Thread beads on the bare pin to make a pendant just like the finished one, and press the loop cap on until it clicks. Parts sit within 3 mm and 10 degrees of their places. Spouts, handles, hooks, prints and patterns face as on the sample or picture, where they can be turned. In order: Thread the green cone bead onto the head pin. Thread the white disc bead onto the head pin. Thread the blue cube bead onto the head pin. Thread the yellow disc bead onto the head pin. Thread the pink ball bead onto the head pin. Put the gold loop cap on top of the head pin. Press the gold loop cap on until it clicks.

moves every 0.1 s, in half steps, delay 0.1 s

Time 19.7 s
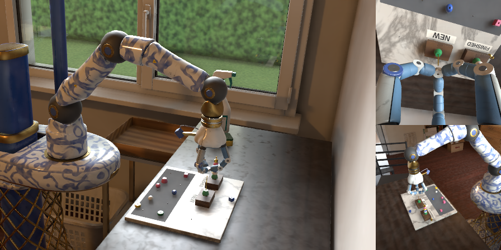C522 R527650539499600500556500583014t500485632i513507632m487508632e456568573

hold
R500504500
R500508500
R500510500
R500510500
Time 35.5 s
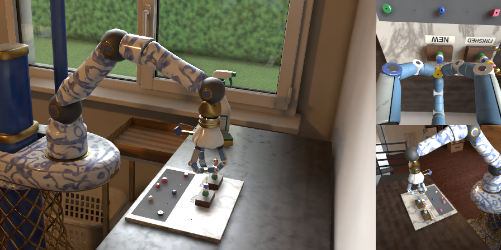C522 R526650539499600500572501569014t500484632i513507632m487507632e456568574

R500500500
hold
hold
R500504500
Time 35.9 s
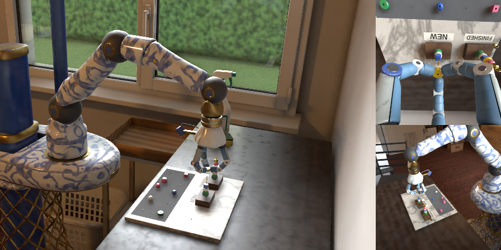C522 R527650539499600500572500569014t500484632i513507632m487507632e456568574

R500508500
R500510500
R500510500
R500510500
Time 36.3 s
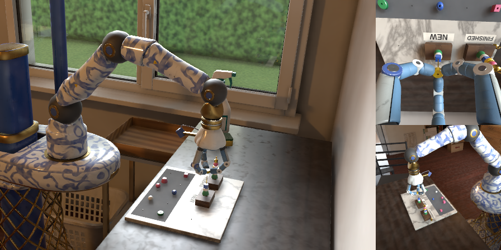C522 R527652539499600500572500569014t500484632i513507632m487507632e456568574

R500510500
R500510500
R499510502
R500510500
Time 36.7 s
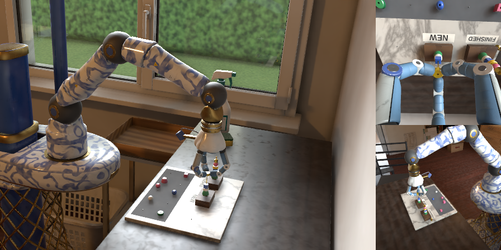C522 R527654539499600500572500569014t500484632i513507632m487507632e457568574

R500508500
hold
hold
R500500500
R500500500
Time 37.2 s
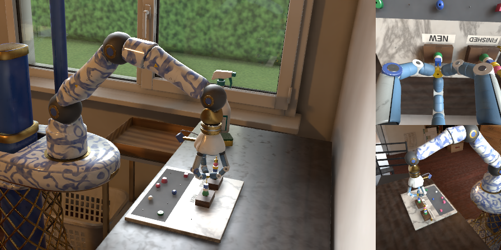C522 R527656539499600500572500569014t500484632i513507632m487507632e457569574

R500502500
R500514500
R500526500t500502499i498498498
R500528500t500501500i499499500m501499500
R500522500t500499500i501500500m499500500
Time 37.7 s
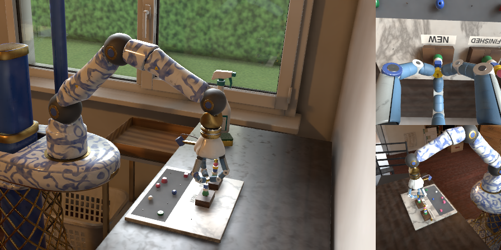C522 R527659539499600500572500569014t500484632i513507632m487507632e458569573

Ri501501500m499501500
R500502500t500498500i502501500m498501500
Rt500497500i502501500m498502500
Rt500496500i503502500m496502500
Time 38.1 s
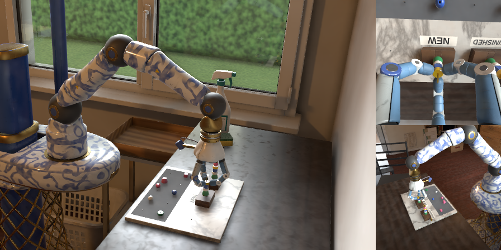C522 R527661539499600500572500569017t500483632i514508632m486508632e458570573

Ri504502500
Ri503502500
R499496502m498501500
R496480502i501501500
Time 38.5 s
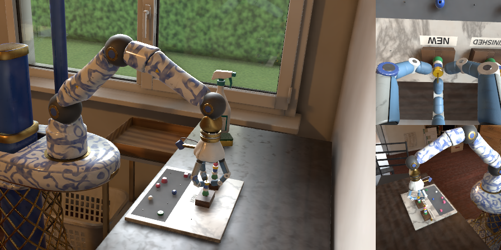C522 R527661539499600500572500569025t500479632i518510632m482510632e458570573

R489464505
R468458514
R444462524
R424484534
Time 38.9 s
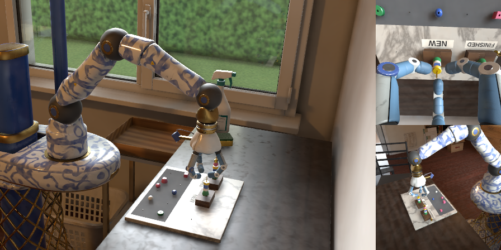C522 R522654541500600500572500569027t500479632i519510632m481510632e455566575

R413510539
R411532539
R412544538
R417552537
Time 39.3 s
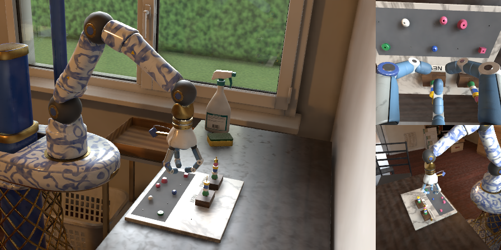C522 R502659550500600500572500569027t500479632i519510632m481510632e439554583

R428554532
R447550523500500503500
R468540514
R485522507
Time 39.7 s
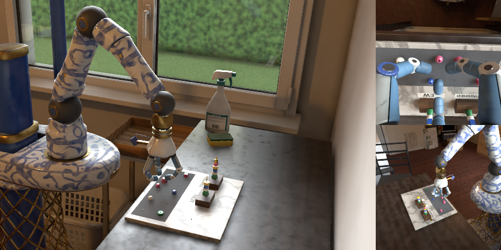C522 R490668556499600500572500569027t500479632i519510632m481510632e436553585

R496506502
hold
hold
R500508500
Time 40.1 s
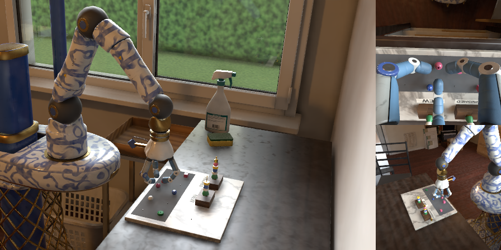C522 R489670556499600500572501569027t500479632i519510632m481510632e436553584

R500516500
R503518500
R502516501
R500514500
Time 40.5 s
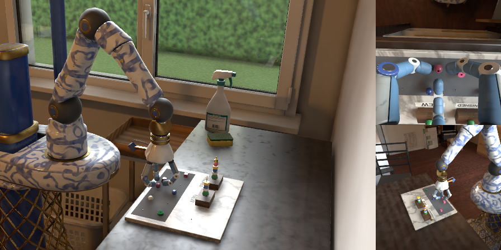C522 R489673556499600500572501569027t500479632i519510632m481510632e438554583

R498512499t500503500i498499500m502499500
R500512500t500505500i496498500m507496500
R500510500m506497500
Rt500504500i496498500
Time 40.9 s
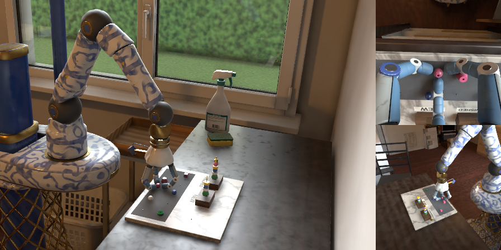C522 R489676556499600500572501569018t500483632i516509632m486508632e440555582

Rt500503500i496498500m504498500
Rt500503500i496498500
Rt500501500i498499500m501500500
Rt500500499i498499498m502499498
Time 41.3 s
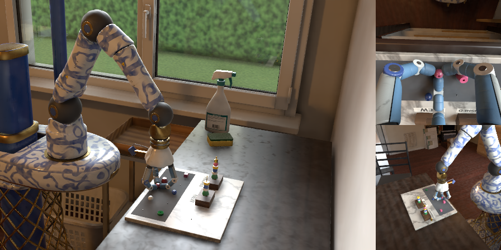C522 R489676556499600500572501569013t500486632i513507633m488507633e440555582

Rt500501498i496498497m504498497
R500498500
R504484498t500503499i496498498m504498498
R511466495
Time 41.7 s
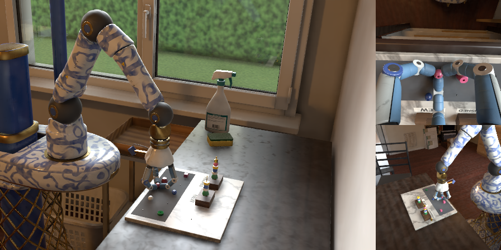C522 R490675556499600500572501569011t500486631i512507632m489506632e439554582

R532452486
R553444477m504498498
R568444470
R576444466
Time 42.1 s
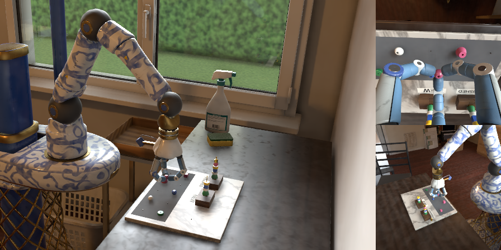C522 R498665552499600500572501569011t500486632i512507632m489506632e439554583

R580448464
R581452462
R583458463
R580464464
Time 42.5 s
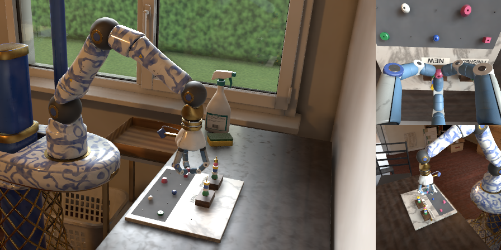C522 R515654544498600501572501569011t500486632i512507632m489506632e447560579

R561484472
R541500480
R520504489
hold
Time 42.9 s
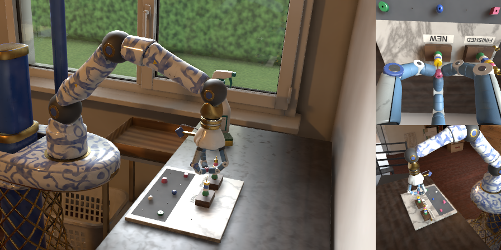C522 R527652539498600501572501569011t500486632i512507632m489506632e457568574

hold
hold
hold
R500504500
R500508500
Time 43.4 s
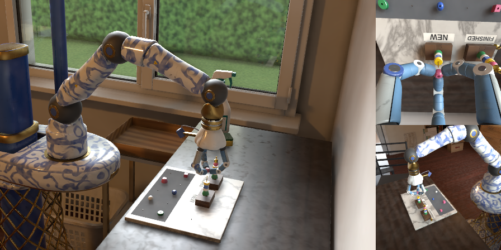C522 R527652539499600500572501569011t500486632i512507632m489506632e457568574

R500512500
R500512500
R500512500
R500510500
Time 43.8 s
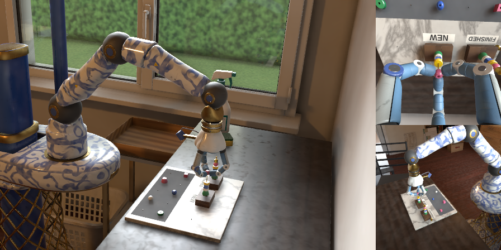C522 R527654539499600500572501569011t500486632i512507632m489506632e457569573

R500510500
R500512500
R500512500
R498510499
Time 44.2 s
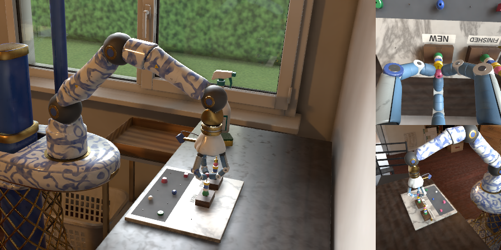C522 R527656539499600500572501569011t500486632i512507632m489506632e458569573

R498510499
R500510500
R500508500
hold
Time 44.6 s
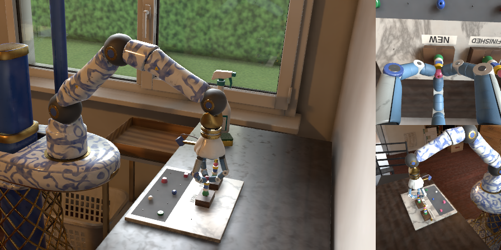C522 R527659539499600500572501569011t500486632i512507632m489506632e458570573

hold
hold
Rt500501499i498498499m502499499
R500502500t500499500i499500500m501500500
Ri501501500m499500500
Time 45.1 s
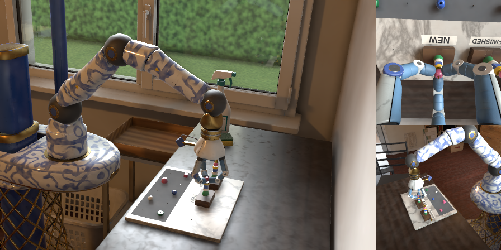C522 R527659539499600500572501569011t500486632i512507632m489506632e458570573

Rt500498500i501501500m498501500
Rt500498500i502501500
Rt500497500i503502500m497502500
Rt500497500m496502500
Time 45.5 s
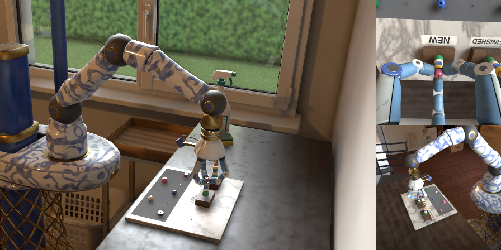C522 R527660539499600500572501569016t500483632i514508632m487507632e458570573

Rm496503500
R500496500t500498500i502501500
R500478500t500493500i506503500m494504500
R499454504t500488502i511506500m490506500
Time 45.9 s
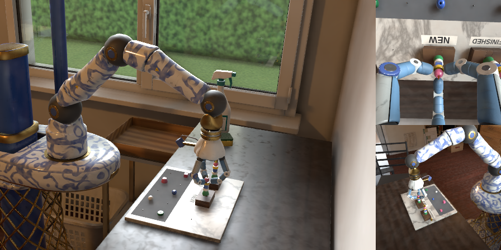C522 R527659539499600500572501569022t500481632i516509632m483509632e458570573

R501430523t500486505i514508506m486508506
R504418542499500504500t500485510i515509511m485509511
R505430570497502510500t500489509
R506452588498502513500
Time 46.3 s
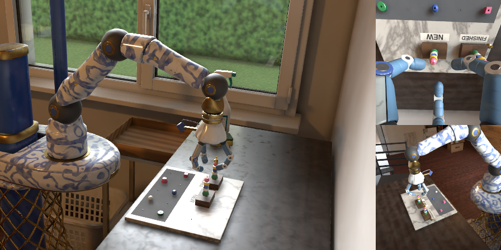C522 R527646543498600500572501569053t500466637i530517638m470517638e456566576

R507480603498502516500t500497502
R508506606497502518500t500497501
R508538599496502517500t500500499
R507562586497502515500t500500499
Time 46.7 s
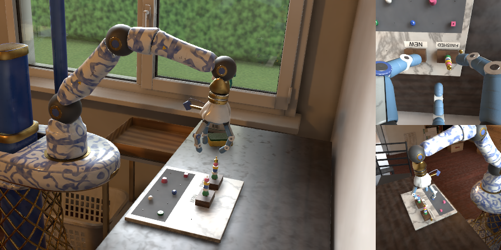C522 R528641564487599497572511568067t500459644i536521643m464521643e458565585

R505582565497502515500
R503590544498502513500
R501578526500500507500
R500556510
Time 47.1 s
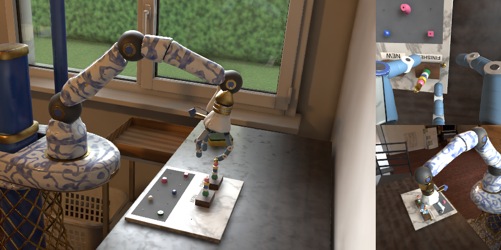C522 R529659579476597495571522567067t500459643i536521643m464521643e468573591

R499528502
R500510500
R500500500
hold
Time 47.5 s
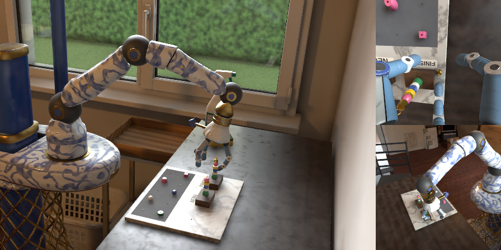C522 R529664580475597495571522567067t500459643i536521643m464521643e469574591

hold
hold
R500512500
R500524500
R500528500
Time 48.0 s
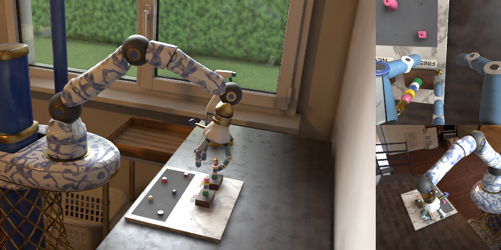C522 R529665580476597495571521567067t500459643i536521643m464521643e469574591

R500522500
R496516499
R492510501e500498507
R488504504
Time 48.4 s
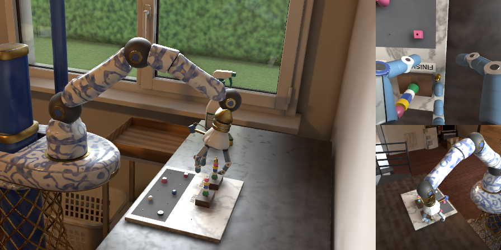C522 R529670580476597495571521567067t500459643i536521643m464521643e470575591

R483500507
R478498507
R478500507
R480500508
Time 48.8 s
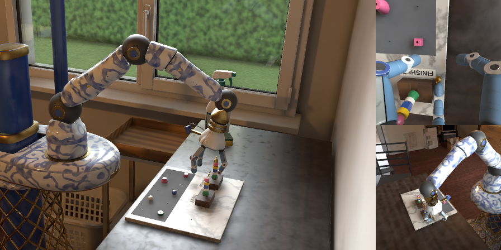C522 R524671581476597495571521567067t500459643i536521643m464521643e467572592

R484498506
hold
R500496500
hold
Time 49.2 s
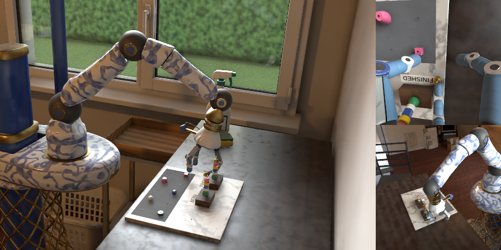C522 R522671582476597495571521567067t500459643i536521643m464521643e466570592

hold
hold
R501498498
R502496497501498498500t500503498i497499497m502498497
R504494498502496494500t500507493i492496490m507495490
